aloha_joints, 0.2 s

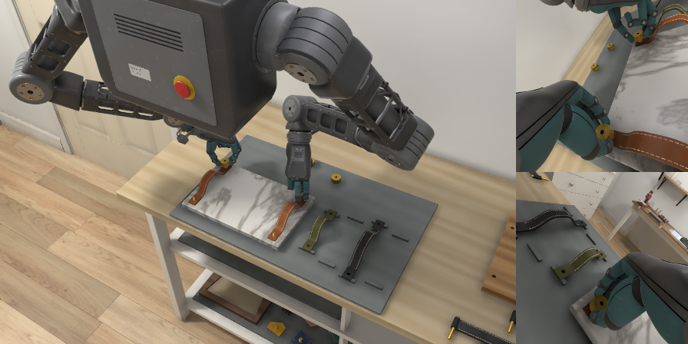R joints 29 29 -81 97 61 -102 -134, 222 -123 58, -1 0 -100, -91 -41 1, 20, tips 15 30 125, 24 65 125, 6 65 125, -10 42 59. L joints -28 45 -38 120 7 -33 8, 219 133 59, 1 0 -100, -69 72 -1, 20, tips 15 -29 124, 24 -64 125, 6 -65 125, -10 -42 59. Torso joints 552. Base. Camera -665 -621 1094, 59 43 -69, 54 -84 -6
[-0.485, 0.784, -0.663, 2.098, 0.122, -0.582, 0.146, 0.21, 0.015, -0.029, 0.124, 0.024, -0.064, 0.125, 0.006, -0.065, 0.125, -0.010, -0.042, 0.059, 0.498, 0.498, -1.411, 1.685, 1.060, -1.777, -2.338, 0.21, 0.015, 0.030, 0.125, 0.024, 0.065, 0.125, 0.006, 0.065, 0.125, -0.010, 0.042, 0.059, 0.552, 0.000, 0.000, 0.000]

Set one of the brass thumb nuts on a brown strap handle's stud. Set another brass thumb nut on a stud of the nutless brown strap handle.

[-0.413, 0.829, -0.729, 2.086, 0.189, -0.568, 0.082, 0.05, 0.016, -0.040, 0.121, 0.023, -0.059, 0.124, 0.006, -0.060, 0.124, -0.010, -0.042, 0.057, 0.481, 0.509, -1.381, 1.679, 1.077, -1.752, -2.297, 0.05, 0.017, 0.042, 0.121, 0.023, 0.059, 0.124, 0.006, 0.058, 0.123, -0.010, 0.042, 0.057, 0.552, 0.000, 0.000, 0.000]
